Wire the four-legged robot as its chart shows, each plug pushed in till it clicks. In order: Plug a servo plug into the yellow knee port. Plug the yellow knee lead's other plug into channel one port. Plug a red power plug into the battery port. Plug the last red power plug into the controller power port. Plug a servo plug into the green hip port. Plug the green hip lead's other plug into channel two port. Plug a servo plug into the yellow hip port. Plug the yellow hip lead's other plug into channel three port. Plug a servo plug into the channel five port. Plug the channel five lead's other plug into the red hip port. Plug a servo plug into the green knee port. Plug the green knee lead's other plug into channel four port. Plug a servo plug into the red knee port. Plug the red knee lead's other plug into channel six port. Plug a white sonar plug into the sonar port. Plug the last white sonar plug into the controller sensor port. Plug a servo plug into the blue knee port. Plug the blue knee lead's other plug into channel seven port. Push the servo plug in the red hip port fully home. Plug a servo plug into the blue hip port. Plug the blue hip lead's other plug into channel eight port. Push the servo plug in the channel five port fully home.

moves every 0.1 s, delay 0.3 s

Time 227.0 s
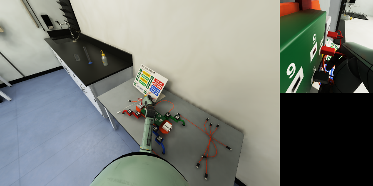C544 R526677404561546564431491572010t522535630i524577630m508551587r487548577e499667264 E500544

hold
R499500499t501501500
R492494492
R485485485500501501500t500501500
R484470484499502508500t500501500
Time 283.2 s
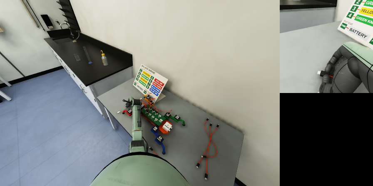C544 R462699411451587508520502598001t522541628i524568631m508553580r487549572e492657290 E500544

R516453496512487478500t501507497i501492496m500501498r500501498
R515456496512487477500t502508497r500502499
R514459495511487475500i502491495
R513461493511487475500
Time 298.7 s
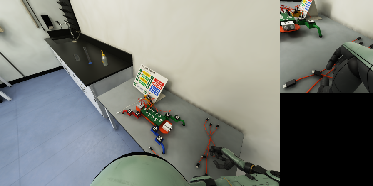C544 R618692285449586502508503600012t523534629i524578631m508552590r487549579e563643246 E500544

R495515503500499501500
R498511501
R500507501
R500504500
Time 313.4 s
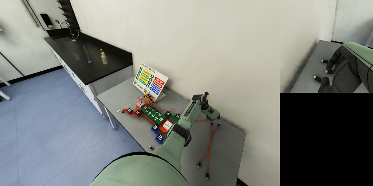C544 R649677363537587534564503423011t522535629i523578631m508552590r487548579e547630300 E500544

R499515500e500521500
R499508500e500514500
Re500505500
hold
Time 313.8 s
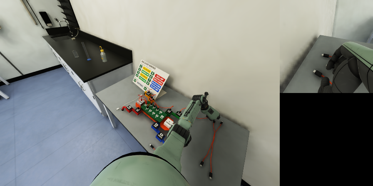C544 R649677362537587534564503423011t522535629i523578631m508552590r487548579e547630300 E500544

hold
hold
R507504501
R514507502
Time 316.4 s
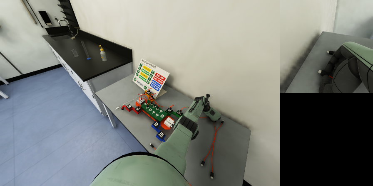C544 R657684364537587533563502423002t522539629i524569631m508553589r487548579e555619305 E500544

Rt501509497i502491496m501500496r500500497
Rt502510497r500500497
Ri502490495m500500496r500501497
Rm500500496r500501497
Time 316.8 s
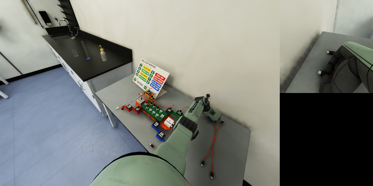C544 R657684364537587533564502423001t522541627i524568630m508553585r487548575e555619305 E500544

hold
Rm500500497r500501497
Rm500501497
hold
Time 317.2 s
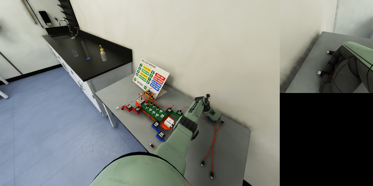C544 R657684364537587533564502423000t522541628i525568631m508553580r487549571e555619305 E500544

R499502500t501509496m500501498r500502499
R498495498
R496486497t501508496i501491495
R492478497499498501500t501505498i501493497
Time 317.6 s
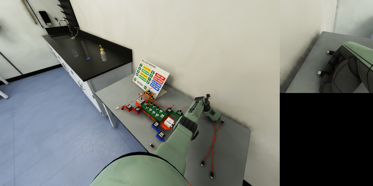C544 R657684364537587533563503423001t522541628i525568631m508554577r487550568e555619305 E500544

R487474498498495502500t501506498
R485474499497492503500t502507497i502492496
R481474502496488504500t502508497
R476472504495485505500i501492495
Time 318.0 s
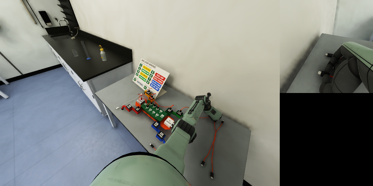C544 R654679363536587533564503424001t522541628i524568631m508554576r487552568e552625302 E500544

R471471504494482506500
R467468506492477506500
R465467509491473506500
R466467510492471506500
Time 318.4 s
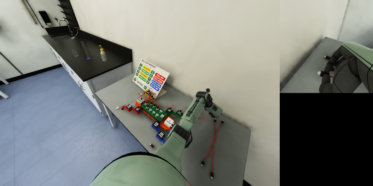C544 R645667363525591534576503435001t522541628i525568631m508554576r487552568e548632299 E500544

R468470510493470504500
R470471509493470502500
R471472510493470501500
R472473511494470500500
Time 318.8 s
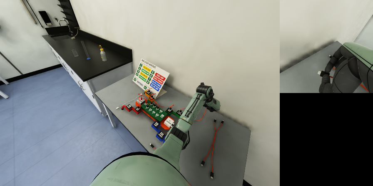C544 R630653366506596528595504468001t522541629i524568631m508554576r487552568e545635298 E500544

R473474512495470499500
R474473513496470497500
R475472514496470495500
R478471516497470494500
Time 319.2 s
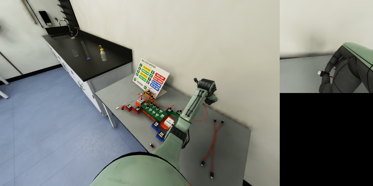C544 R617641370495598518599503512001t522541629i524568631m508554576r487552568e545634299 E500544

R480469519498471493500
R484467520498471491500
R485468520499472490500
R479473515500472489500
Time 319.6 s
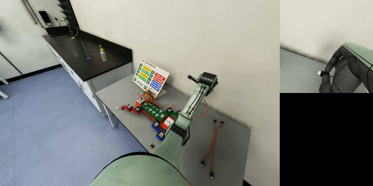C544 R606629376496599509584498555001t522541629i524568631m508554576r487552568e545631302 E500544

R471480508500472488500
R464488501501473487500
R462496496502474486500
R461503492502475485500
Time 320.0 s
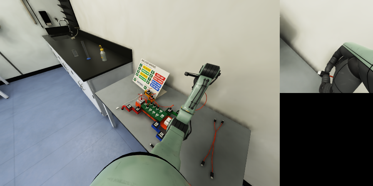C544 R598615384509599507552489585001t522541629i524568631m508554576r487552568e546625307 E500544

R462508490503475484500
R463513488503476484500
R464518486504477483500
R464522485505477482500
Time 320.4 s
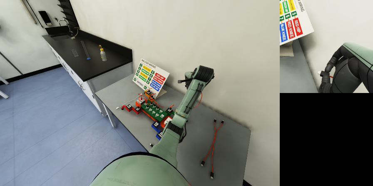C544 R583612383527595516511480597001t522541629i524568631m508554576r487552568e540633304 E500544

R465525483505478481500
R466528482506479481500
R466530482506480481500
R468531482506483482500
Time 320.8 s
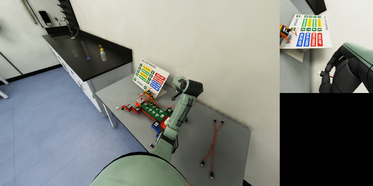C544 R567619378543583535470477593001t522541629i524568631m508554576r487552568e530647293 E500544

R469532482507484483500
R471534482507486485500t501506497i502493496
R474538483506489487500t501507497
R479538487504492490500
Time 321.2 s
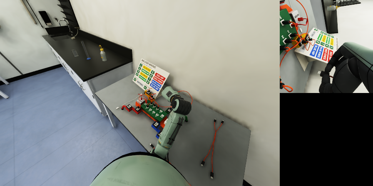C544 R553630372552565556438484577001t522541629i524568631m508554576r487552568e516662273 E500544

R489535493502496495500t500504498i500495497
R497527498t500503499i500496498
R501514500m500499501r500499501
hold
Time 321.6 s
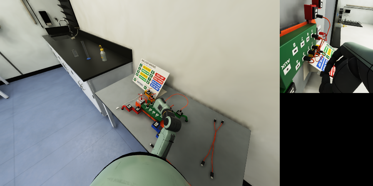C544 R542645366553548570423492564001t522541628i526568631m508554576r487552568e501669251 E500544

R500500500m500500502
Rm500500501
hold
hold
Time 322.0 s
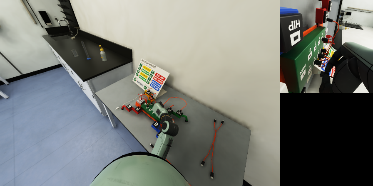C544 R541652365553547571423492563001t522541629i525568631m508553576r487551568e497669246 E500544

R500499500
hold
hold
R500503500500502499500
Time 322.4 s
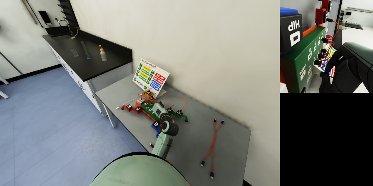C544 R541652365553548570423492563001t522541629i525567631m508554577r487551568e497669246 E500544

R499506500501505498500
R498508500501506498500
R498507500501505498500t501504498
R499507500500503499500
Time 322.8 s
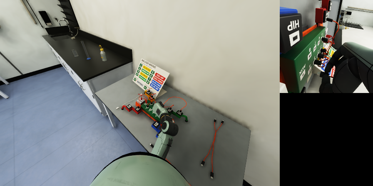C544 R541653365554547570424493564001t522541629i525567631m508554577r487551568e497669246 E500544

R500507500
R500506500
R500504500r500500501
R499503500
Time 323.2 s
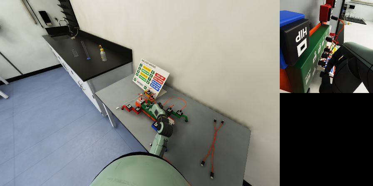C544 R541656365560545566428494569001t522541629i525567631m508554577r487551568e495669242 E500544

R500503500
R500503500r500500499
R501503500t501505498i501495497m500500499
Rt501506497
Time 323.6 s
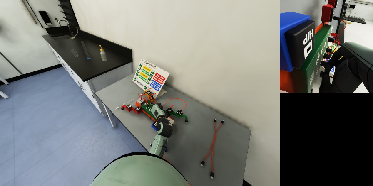C544 R541658365560545566428494569001t522541629i525567631m508554577r487551569e494669241 E500544

R501502501t501507497i501494496
Rt501508497i501493496r500501499
hold
Rt502510495i502491495
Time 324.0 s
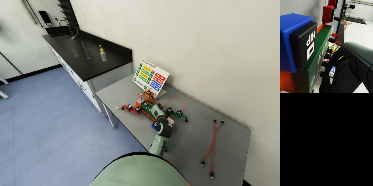C544 R540658365560545566428494569001t522541629i525567631m508554577r487551568e494669240 E500544

R501503501t502512494i502490494
R501505501i502489494
R501505501t503513494
R501504501i502488494
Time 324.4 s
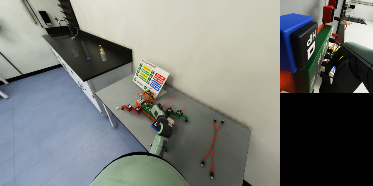C544 R540658365560545566428494569001t522541629i525567631m508554576r487552567e494669240 E500544

hold
hold
R501505501
R501507501
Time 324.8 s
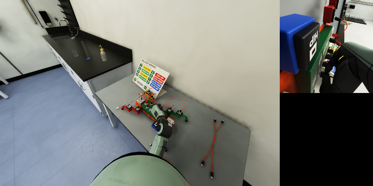C544 R540659365560545566428494569001t521541629i525568631m508554576r487552567e494669240 E500544

R501508501
R502508502
hold
hold
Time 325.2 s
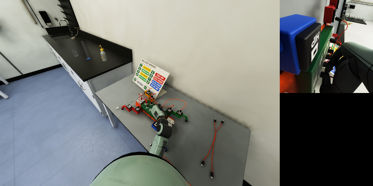C544 R540660365560545566428494569001t521541629i525568631m508554576r487552567e494669240 E500544

hold
hold
hold
hold
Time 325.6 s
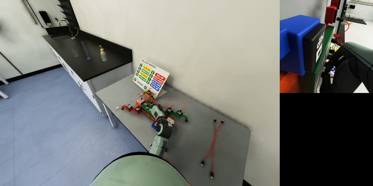C544 R540661365560545566428494569000t521541628i525567631m508554576r487552567e493669240 E500544

R501501501
R500498500
R500497501
Rt503511495i502490494m500501499
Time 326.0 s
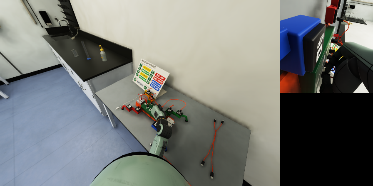C544 R540661365560545566428494569000t521541628i525567631m508554576r487552567e493669239 E500544

hold
Rt503513494i502489494
Rt501510495i501492495
Rt500504499i500497499
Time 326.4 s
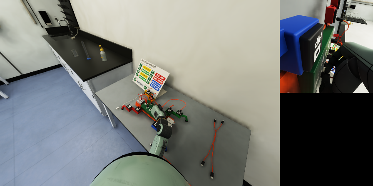C544 R540660365560546566428494569001t523541629i525567631m508554576r487552567e493669239 E500544

Rt500499500i500501500
hold
Rt500499500i500502500
Rt500498500
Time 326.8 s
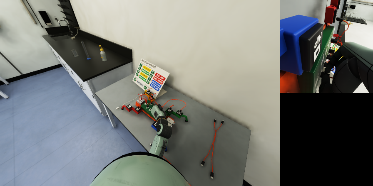C544 R540660365560545566428494569001t523540629i525567631m508555575r487552567e493669239 E500544

Rt500496500i500504500
Rt500493500i499510500m500499504r500498503
Ri498513499m500499507r500497507
Rt500498500i498512500m500500507r500497508
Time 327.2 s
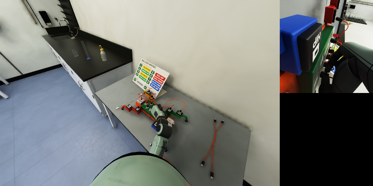C544 R540660365560545566428494569003t523539629i525568631m508555575r487552567e493669239 E500544

Rt499501500i498508500m500500507r500498507
Rm500499506r500499505
R499499499m500499505
R493494492i499502502m500499503r500500502
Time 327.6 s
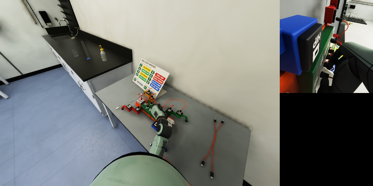C544 R540660365560545566428494569014t523533629i523580629m508554583r487549575e493669240 E500544

R487485485m500500502
R487471484i500496501
R493460487
R513460492i500496500
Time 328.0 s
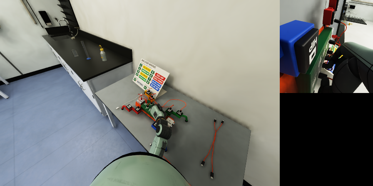C544 R538658362560545566428494569014t522534629i523583631m508552589r487548579e493669238 E500544

R533468495i500498499
R548479497
R556488497
R561493496
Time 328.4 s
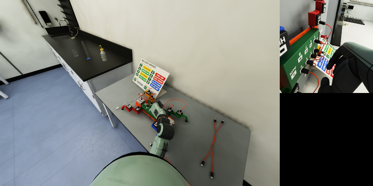C544 R540642357560545566428494569012t522534629i523579631m508553589r487548579e495669242 E500544

R564496496500501500500
R560498497498506506500
R554499498495512513500
R546499498494516518500
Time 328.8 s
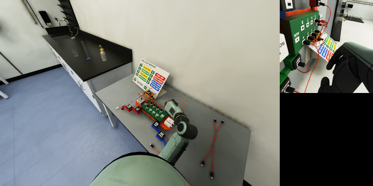C544 R564637355559545566428493569012t522534629i523578630m508553589r487548579e507668254 E500544

R539499498494519521500
R533499499495522523500
R531499499496523522500
R529499499497523521500
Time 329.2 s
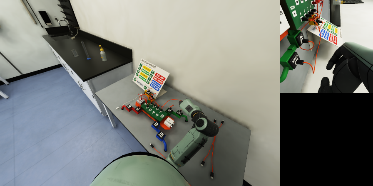C544 R587637353558562552444484581012t522534629i523578630m508553589r487548579e523663262 E500544

R528499499498524520500
R526499498499525519500
R525500498500525519500
R525500499501526518500
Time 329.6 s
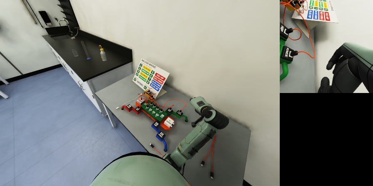C544 R601638352547583530482476595012t522534629i523578630m508553589r487548579e534657269 E500544

R525500499501527517500
R524501499502527515500
R523502498503527514500
R522503498504528513500
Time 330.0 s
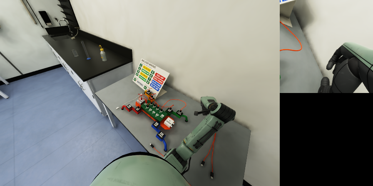C544 R612639350529594516526476594012t522534629i523578630m508553589r487548579e541652275 E500544

R522504498505528512500
R522507498506528511500
R521509498506529510500
R520511498507530508500
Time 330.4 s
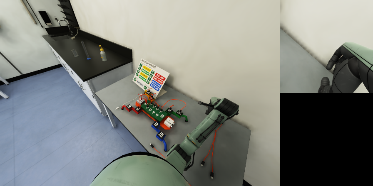C544 R621640349513598512567483573012t522534629i523578630m508553589r487548579e546647279 E500544

R519513499507530507500
R517516499508529506500
R516518499508529505500
R515521499509530503500
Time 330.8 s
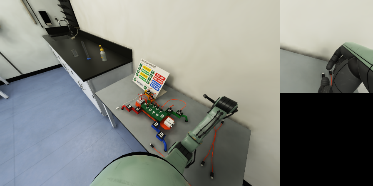C544 R631644348504598519593490535012t522534629i523578630m508553589r487548579e548645281 E500544

R513522499509530502500
R512525500509530501500
R511527500510530499500
R511530500510529498500
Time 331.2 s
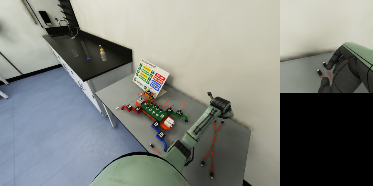C544 R638652347507595530599496490012t522534629i523578630m508553589r487548579e547644283 E500544

R512532500510528497500
R513532500508522497500
R513531500505514498500
R509521500502507498500
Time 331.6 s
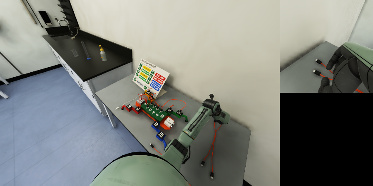C544 R645664347522590538585501447012t522534629i523578630m508553589r487548579e544645285 E500544

R503509500
hold
hold
R505503503
